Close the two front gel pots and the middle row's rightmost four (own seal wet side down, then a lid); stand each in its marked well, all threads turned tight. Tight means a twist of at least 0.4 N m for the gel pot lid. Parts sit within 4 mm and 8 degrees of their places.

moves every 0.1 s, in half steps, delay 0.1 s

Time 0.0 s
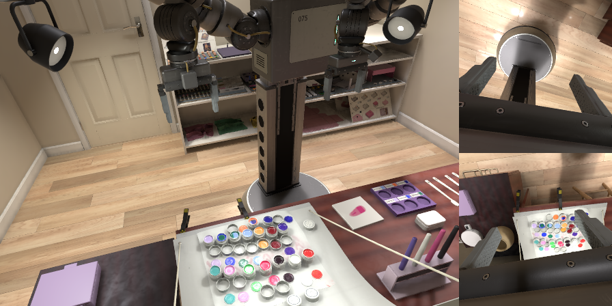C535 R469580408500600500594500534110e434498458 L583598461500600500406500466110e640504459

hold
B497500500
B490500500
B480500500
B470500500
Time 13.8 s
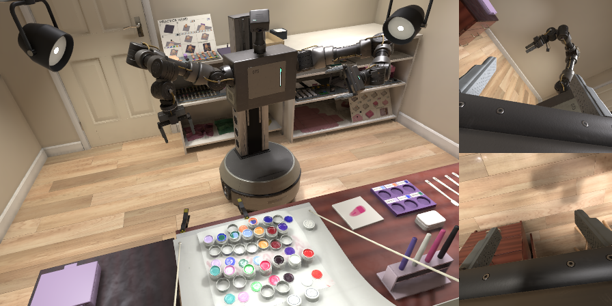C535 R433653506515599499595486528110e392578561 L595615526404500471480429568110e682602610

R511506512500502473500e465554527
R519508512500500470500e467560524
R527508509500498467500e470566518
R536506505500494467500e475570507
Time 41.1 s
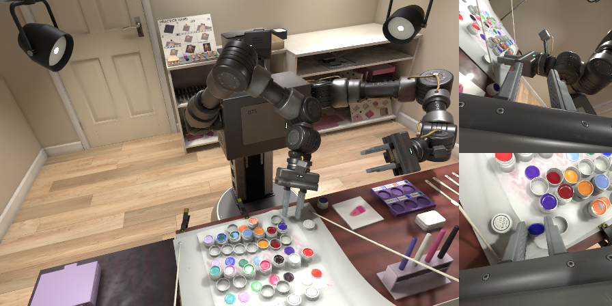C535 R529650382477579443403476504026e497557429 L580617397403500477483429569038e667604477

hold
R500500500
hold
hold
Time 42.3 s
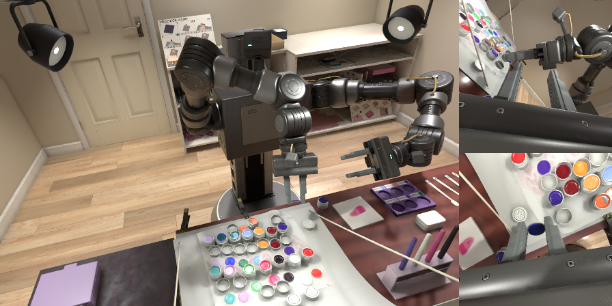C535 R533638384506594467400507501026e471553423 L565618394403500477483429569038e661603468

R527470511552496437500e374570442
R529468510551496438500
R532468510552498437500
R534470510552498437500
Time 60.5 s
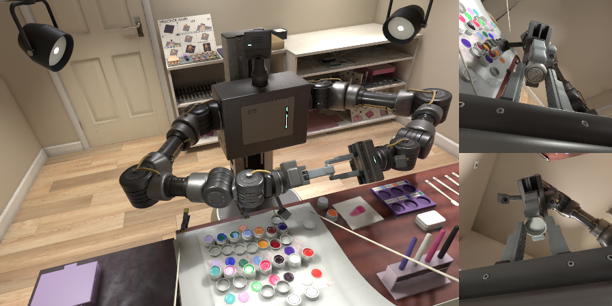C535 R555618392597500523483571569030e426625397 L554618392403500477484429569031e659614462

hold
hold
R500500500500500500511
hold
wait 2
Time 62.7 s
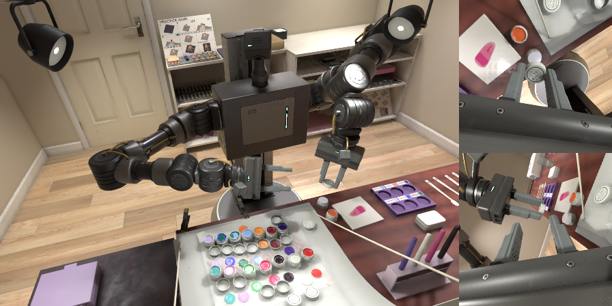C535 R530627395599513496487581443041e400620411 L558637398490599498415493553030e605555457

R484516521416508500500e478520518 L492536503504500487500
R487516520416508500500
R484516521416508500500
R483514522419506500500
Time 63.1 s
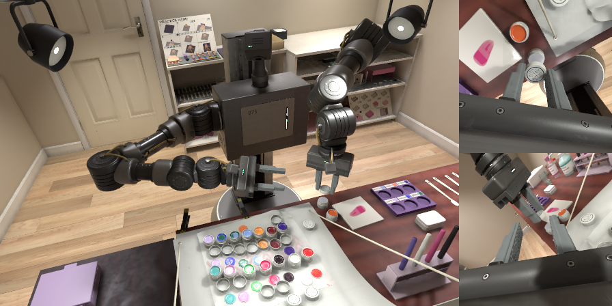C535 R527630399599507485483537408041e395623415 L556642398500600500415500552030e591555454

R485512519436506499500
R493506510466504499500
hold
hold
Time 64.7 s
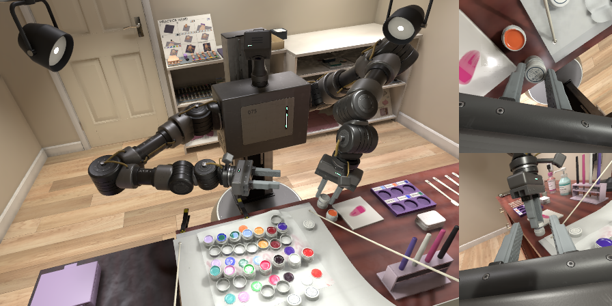C535 R524632402598500480480502402041e393630418 L557651398476597506418477552030e608564449

L496500502500500497500
L496500502498500490500
L497502500496500483500
L499500501496500486500
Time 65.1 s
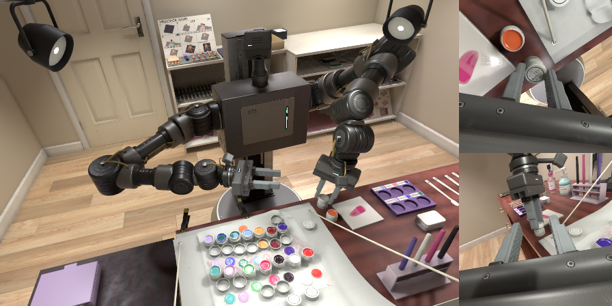C535 R524632402598500480480502402041e393630418 L556651398480598505417481552030e606564448

L499500501
L499502501
hold
L497504500499500499500
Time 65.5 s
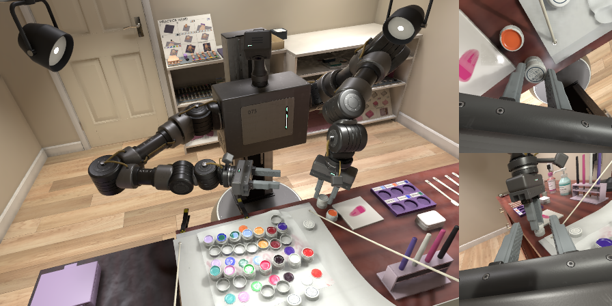C535 R524632402598500480480502402041e393630418 L556651398485599504416485552030e602562449

L497504500498500496500
L499504501498500490500
L500502500496500483500
L500504500493500480500
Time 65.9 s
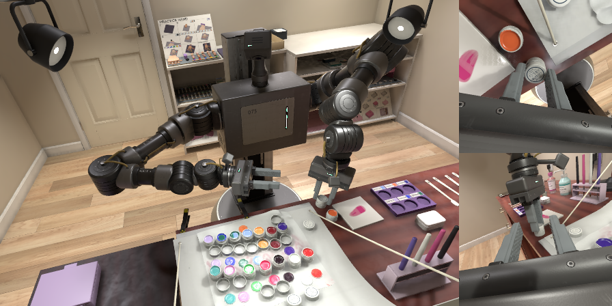C535 R524632402598500480480502402041e393630418 L555652399489599503415489552030e600562448

L500504500495500482500
L501504501497500489500
hold
hold
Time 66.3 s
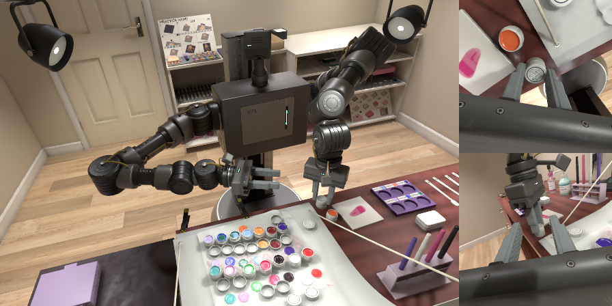C535 R524632402598500480480502402041e393630418 L555652399500600500415500552030e592560449

L500504500
L500506500501506499500
L500508500501544499500e486494504
L500508500500586500500e489492506
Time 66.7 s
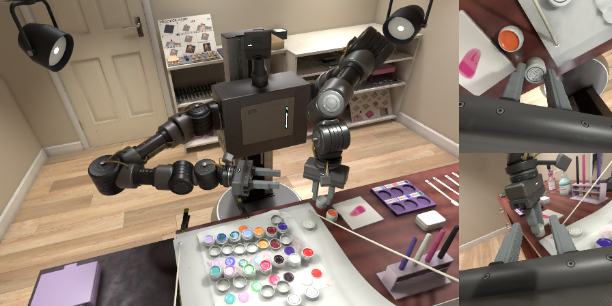C535 R524632402598500480480502402041e393630418 L555652399500600500417500556030e592560449

L500508500500610500500e493494505
R501500499 L500508500501614501500e499502499
L500508500501616501500e504506496
L500508500500616500500e503504497
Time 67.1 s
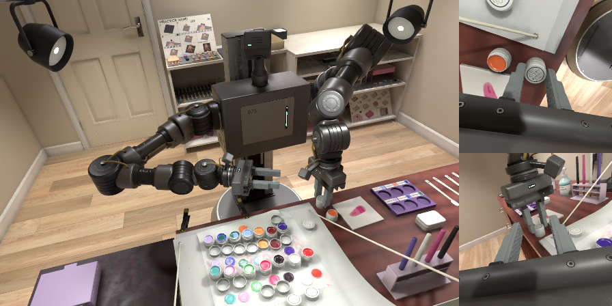C535 R524632402598500480480502402041e393630418 L555653399500600500476500597030e590558450

L500508500500616500500e503504497
L500508500500614500500e500502497
L500508500501616501500e503502497
L501508501500616500500e503504497
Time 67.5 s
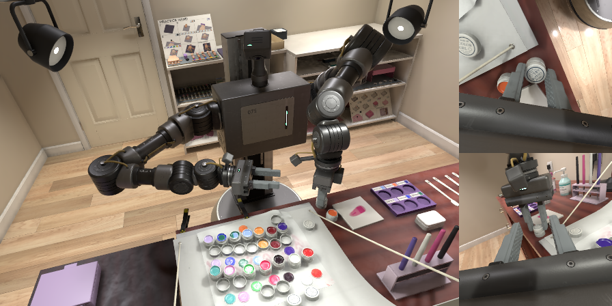C535 R524632402598500480480502402041e393630418 L555653399500600500553500585030e590559450

L501508501500618500500e501502499
L501508501500614500500e503504497
L501508501501616501500e500502497
L501508501501616501500e500504497
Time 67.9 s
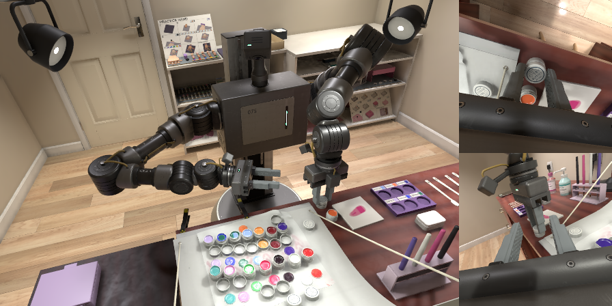C535 R524632402598500480480502402041e393630418 L555653399500600499598500521030e590558450

L501508501500616500500e500504497
L501508501500616500500e499502499
L501508501501616499500e501504496
L501508501503616500500e504506493
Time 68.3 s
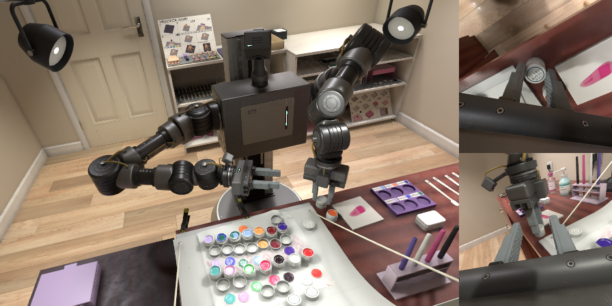C535 R524632402598500480480502402041e393630418 L555653399500600499583500444030e590558450

L500508500503616500500e501504496
L500508500501616501500e504506496
L500508500500614500500e501504499
L501508501501608501500e503504497
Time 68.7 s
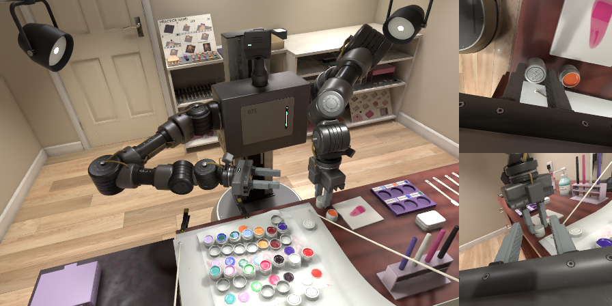C535 R524632402598500480480502402041e393630418 L555653399500600500518500402030e590558450

L501508501501570501500e503504497
L501508501500530500500e504504496
L501508501500508500500
hold
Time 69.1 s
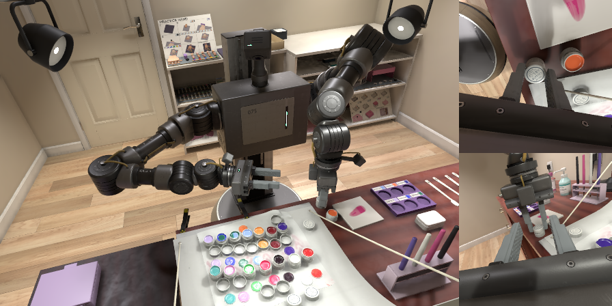C535 R524632402598500480480502402041e393630418 L555653399500600499477499403030e591558450

hold
L500498500
L500488500501492499500
L499480499500456500500
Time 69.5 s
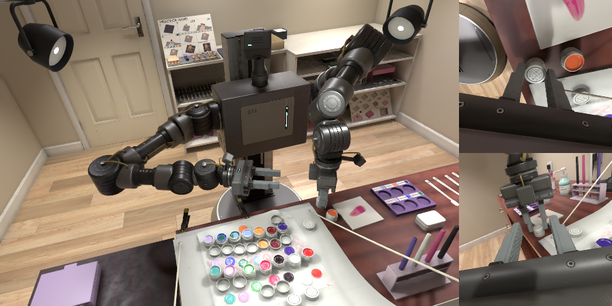C535 R524632402598500480480502402041e393630418 L555653399500600500477500403030e591558450

L499476499500416500500
L500478497500392500500
L497480497501386501500
L497480497500386500500
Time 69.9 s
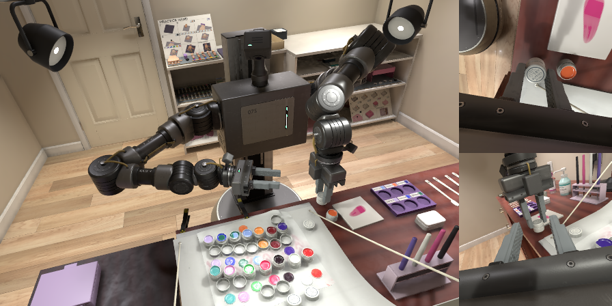C535 R524632402598500480480502402041e393630418 L555648398500600500534500406030e592559449

L497480497500384500500
L497480497500386500500
L497480497500388500500
L497480497500386500500
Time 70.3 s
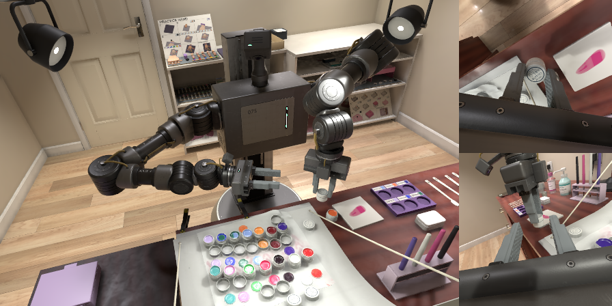C535 R524632402598500480480502402041e393630418 L554643397500600500595500469030e595563447

R503502500 L497480497500386500500e493500499
R525510496 L498480496501386499500e485490508
R552522490 L497478494501386499500e481486509
R576530485 L497478494500386500500e483486509
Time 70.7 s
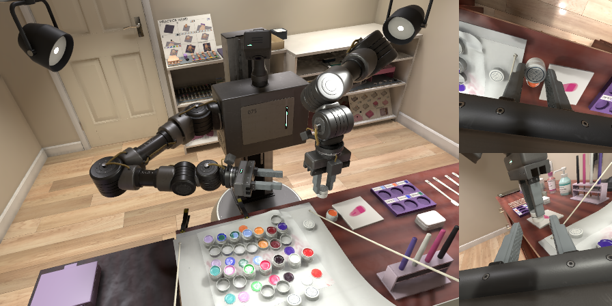C535 R527633402598500480480502402041e394631417 L554640397500600500593500537030e593562447

R584534482 L498482496500386500500e490490508
R586528483 L500488500500386500500e494496503
R580522483 L500494500500386500500e497496503
R570512485500500500500 L500500500500388500500e497500500
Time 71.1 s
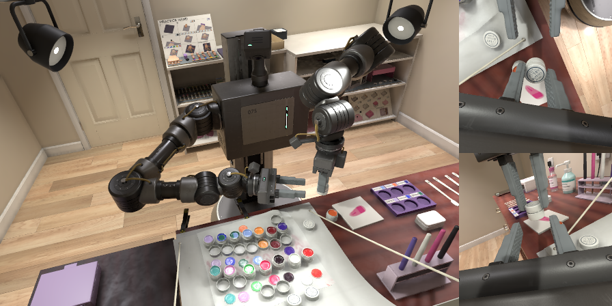C535 R544640398598500480480502402041e411638406 L553637396500600500537500593030e591560448

R556506489 L500500500500388500500e499502499
R543502491 L500500500500386500500e500500500
R534500493 L500500500500384500500e499496501
R518500498 L500500500500386500500e500500500
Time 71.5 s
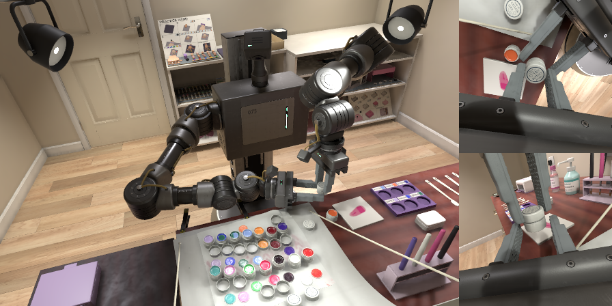C535 R555641396598500480480502402041e423640400 L554637396500600500460500592030e591560448

R506500500500500500460 L500500500500392500500e500500500
L500500500500430500500
L500500500500470500500
hold
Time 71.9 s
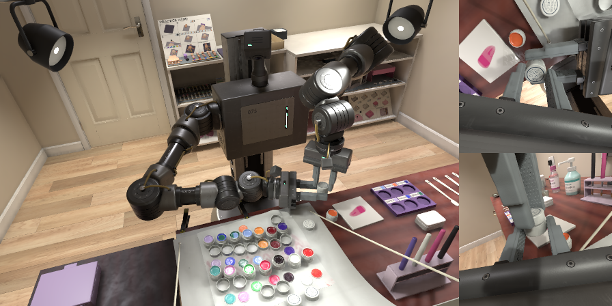C535 R557641395598500480480502402031e425640399 L554637396500600500415500553030e591560448

L500500500
hold
hold
L500500500500544500500
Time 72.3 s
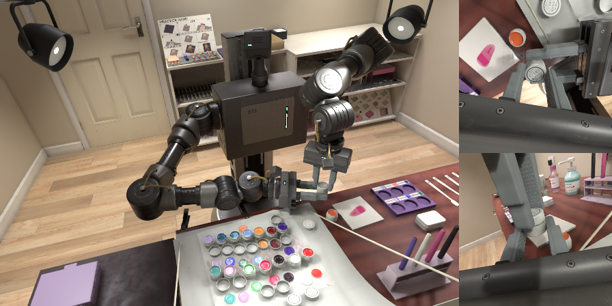C535 R557641395598500480480502402030e425640399 L554637396500600500415500552030e591560448

L500500500500588500500e490480517
L500500500500610500500
L499498501500612500500
L500500500500612500500
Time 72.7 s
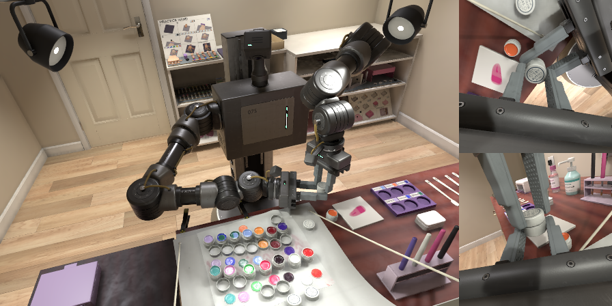C535 R557641395598500480480502402030e425640399 L554637396500600500457500590030e589557451

L500500500499610501500e487480520
L500500500499612501500
L499498501500610500500
L499500501500612500500
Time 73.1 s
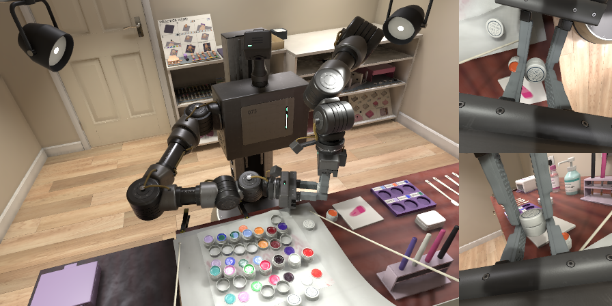C535 R557641396598500480480502402030e425640399 L554637396500600500542500591030e585553455

L500500500500612500500e499494504
L500500500499612501500
L500500500500610500500e504500498
L501500501500612500500e504504498
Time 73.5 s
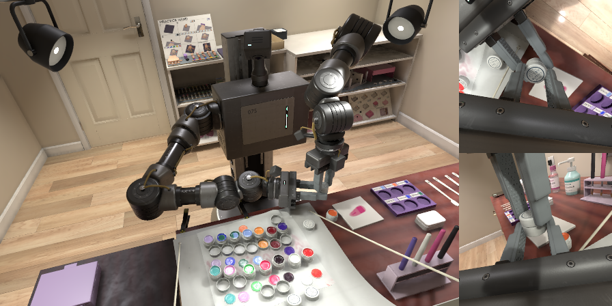C535 R557641395598500480480502402030e425640399 L554637396500600500590500544030e584552456

L500500500501612501500e504504498
L501500499501610501500e501500501
L500498500500612500500e501498501
L500500500500612500500e503500500
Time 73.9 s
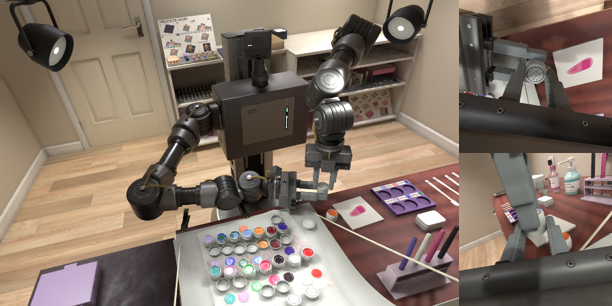C535 R557641395598500480480502402030e425640399 L554637396500600500595500468030e584552456

L500500500501610501500e503502500
L503500500501610501500e501500501
L501500501500612500500e503500500
L500498500500612500500e503502497
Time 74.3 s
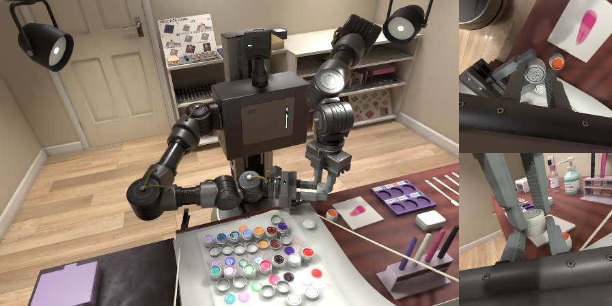C535 R557641395598500480480502402030e425640399 L554637396500600500545500411030e584552456

L500500500500606500500e504504496
L500500500501570501500
L500500500500532500500
L499500501500510500500
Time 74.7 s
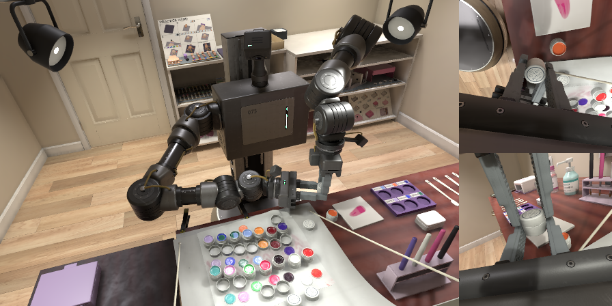C535 R557641395598500478478502402030e426641399 L554637396500600500489500401030e585553455

L499500501
R501500501
L500500500500516500500
L500500500500538500500
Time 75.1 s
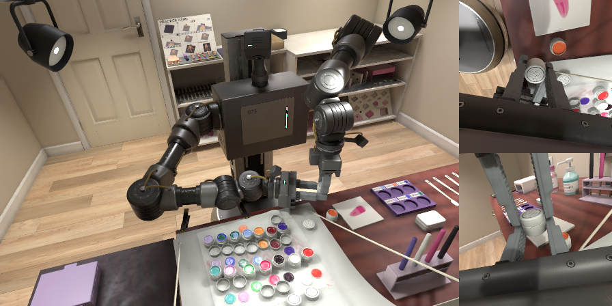C535 R557641395598500479479502402030e426641399 L554637396500600500487500401030e585552456

L499498501500556500500e503500500
L499498501500562500500
L500500500500550500500
L500500500500530500500
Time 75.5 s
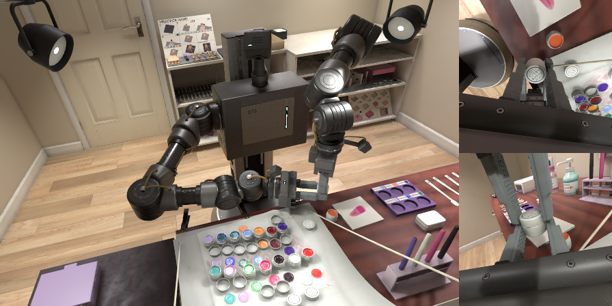C535 R557641395598500479479502402030e426641399 L554637396500600500454500411030e585552456

hold
hold
R500500503500496500514
hold
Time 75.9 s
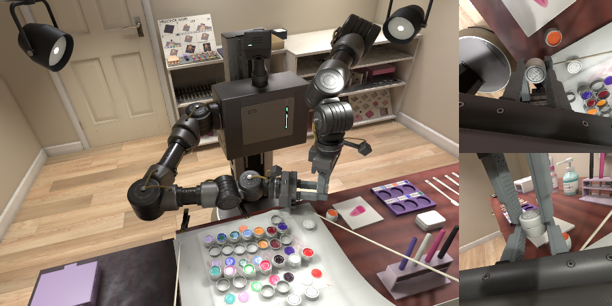C535 R557641395598500478478502402030e426641399 L554637396500600500448500415030e584552456

hold
R499500501
hold
hold
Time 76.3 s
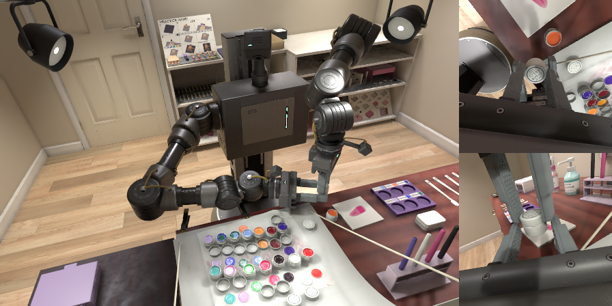C535 R557641396598500480480502402044e426640399 L554637396500600500447500415030e584552456

R497500500
R482500505
R461498510
R437490513e436484526
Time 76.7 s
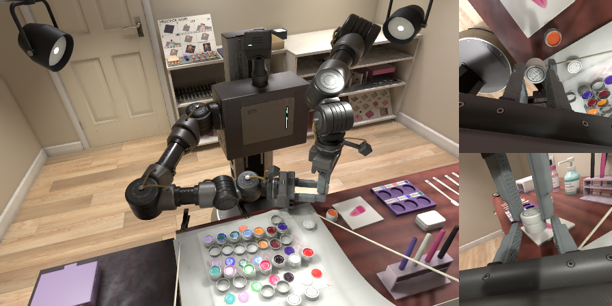C535 R554641396598500480480502402044e424640400 L554637396500600500447500415030e584552456

R424478515e424472533 L501500501500492500500
R423456516e421454536 L513500504500456500500
R428442513501500501500 L527500506500416500500
R436460496507504507500 L551502509500392500500
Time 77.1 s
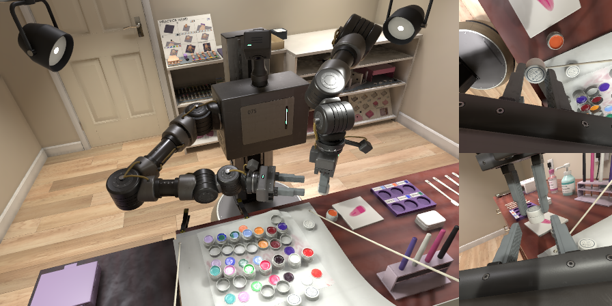C535 R538633399598500480480502402044e406632408 L556637396500600500473500404030e587552455

R445490477513510515500 L571504514500388500500
R452510470525520529500 L593504517500388500500
R456516471537528539486 L610504519500388500500
R458516472543532545500 L623504522500388500500
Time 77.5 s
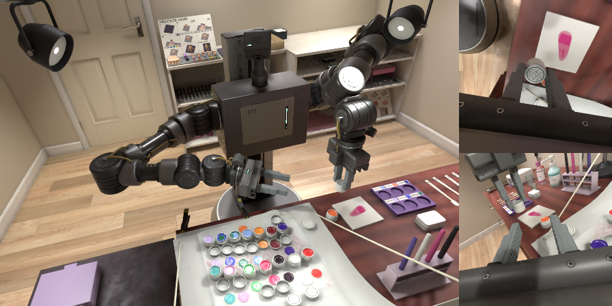C535 R528633395595516472470511405044e399623412 L570638399500600500540500408030e599554455

R455518470545534549500e531366498 L630504523500388500500
R452518470545534549500e543366501 L630506523500388500500
R449518473545536549500 L628504522501388499500
R449516476545536549500 L621504521501390499500
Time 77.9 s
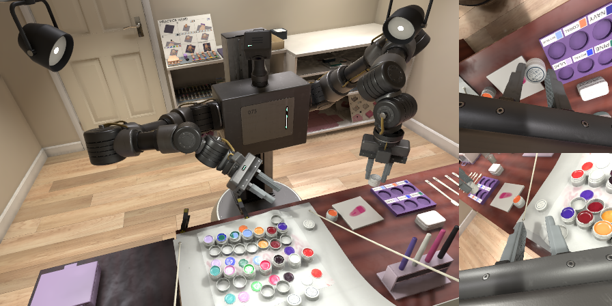C535 R519637389576554463444524421030e403599413 L596639404499600500594501465030e621558461

R448516477543536550500 L616504518501390499500e565518532
R448516480545534549500 L601504516501390499500e554516530
R448514483545534549500 L584502514500388497500e538510526
R447514484545534549500 L559502510500388497500e524506519
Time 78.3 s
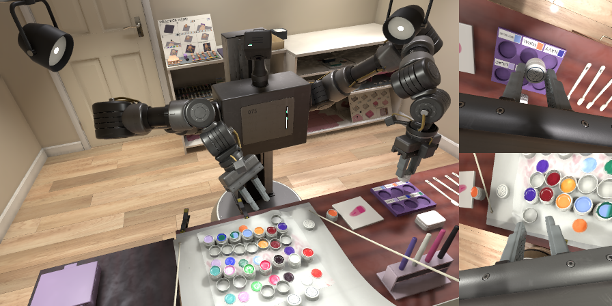C535 R508640385544584470419523445030e415581413 L619640408499600500591501541030e635562467

R448514486545534549500e595432500 L540500507500394500500e517506510
R451518488545532546500e605426509 L519500503500434500500
R456522489542530543500e610434510 L507500501500472500500
R469528493525520529500e575470501
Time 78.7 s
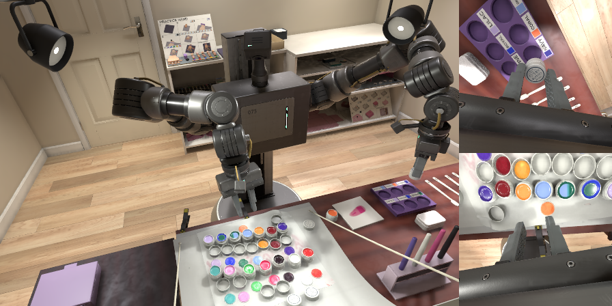C535 R497644382506600496404504473030e438565413 L626640409500600500552500585030e640563470

R484532494e529500492
R491524498
hold
R501502501
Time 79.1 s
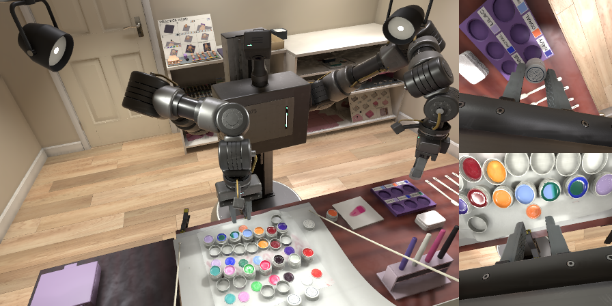C535 R494648381501600500403500477030e441565412 L626640409500600500552500585030e639563470

hold
R500500500501500501500
R500500500
hold
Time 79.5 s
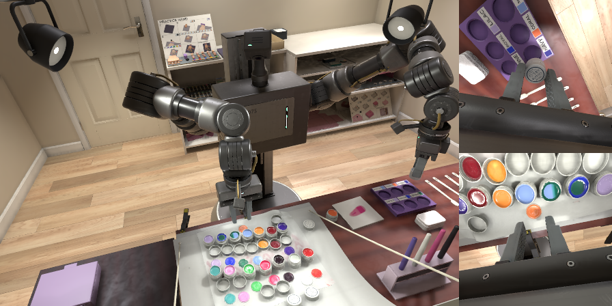C535 R495648381500600500403500477030e441565412 L626640409500600500552500585030e639563470

hold
R500518500 L496522499
R501534499 L491544498
R501538499 L491554495
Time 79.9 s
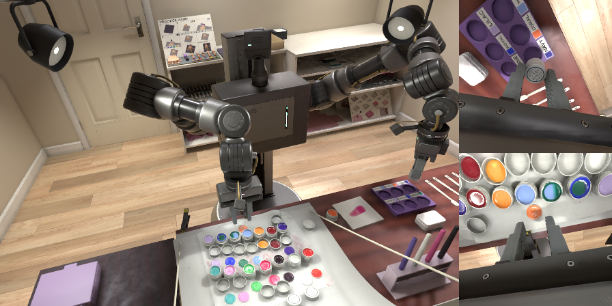C535 R495651381500600500403500477030e442567411 L625644409500600500552500585030e641566469

R501530499 L493546496
R499520501 L496534499
R499512501 L499522501
R500506500 L500512500
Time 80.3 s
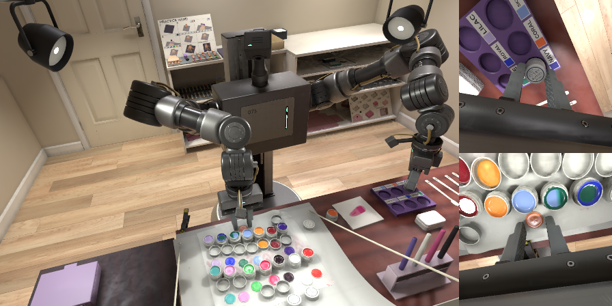C535 R495656381500600500403500477030e442569409 L624651408500600500552500585030e642569467

L500504500500500500510
L500500500500500500507
hold
hold
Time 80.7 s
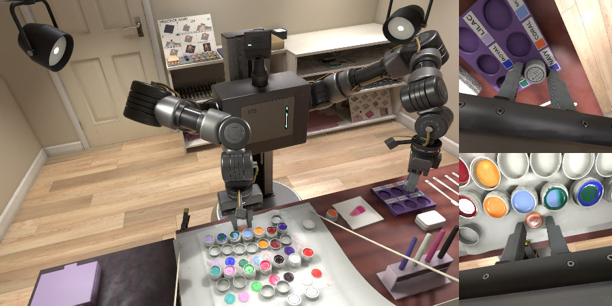C535 R495656381500600500403500477030e442570409 L624652408500600500552500585040e643570466

hold
hold
hold
hold
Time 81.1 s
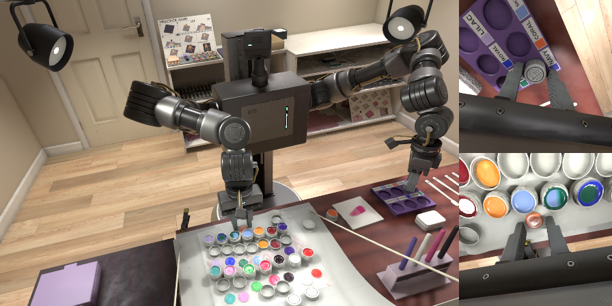C535 R495656381500600500403500477030e441570409 L624652408500600500552500585037e643570467

R501504499 L500482500
R501504496 L499460499
R501504496 L490438496
R500504494 L477432495503498503500e462460503
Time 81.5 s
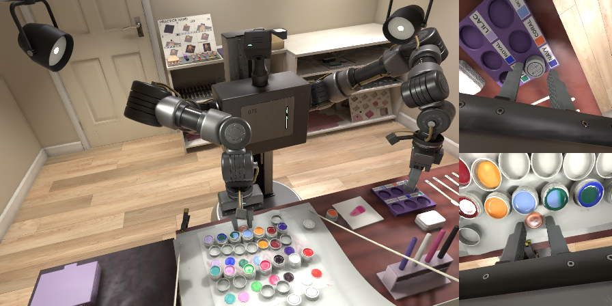C535 R495656380500600500403500477030e442570409 L624647408500600500552500585037e642568467

L456440495512484519500e453464492
R500504497 L436454493525468538500e458486475
L426468489532458551500e471508466
L422476488534456555500e493528464
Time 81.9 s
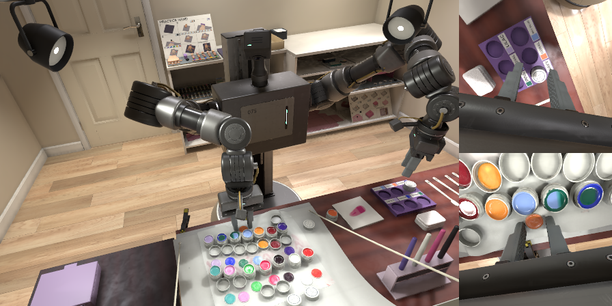C535 R495656380500600500403500477030e442570409 L612635407477597511536498593037e633563464

L422480488534454555500e516544471
L420480487534454555500e543564480
L420480484534456555500e566586487
L420478484535454556500e586614494
